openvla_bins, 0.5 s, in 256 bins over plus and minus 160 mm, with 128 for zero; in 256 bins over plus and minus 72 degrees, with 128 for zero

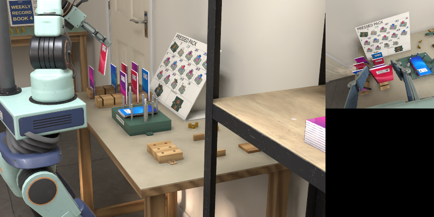R -238 -273 2013, 69 54 49, 39 30 -87, 78. Camera 662, 0 -95 -32

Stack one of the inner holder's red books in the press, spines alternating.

179 144 102 116 118 158 133
